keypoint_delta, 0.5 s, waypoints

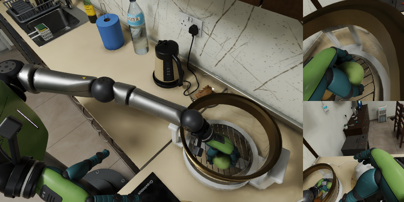R -109 392 114, 63 62 46, 59 0 -81, 96, tips 15 -12 123, 21 106 124, 4 106 125, -13 107 122, -28 104 102. L 176 741 254, 2 97 -25, -99 6 14, 55, tips 16 -16 124, 21 -85 126, 4 -87 125, -13 -89 122, -28 -86 109. Camera 815, -9 80 60, 99 11 0

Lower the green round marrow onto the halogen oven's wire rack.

R500500500 L500502500515499499486500503t499485498i500507500m501508499r500501500l501501500
